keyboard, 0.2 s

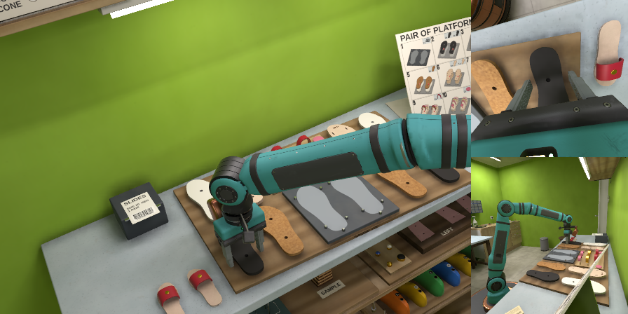R -96 891 841, 0 100 0, -87 0 -48, 72. Camera 1746, -8 58 81, 99 13 0

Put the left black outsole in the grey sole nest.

> f1 x40
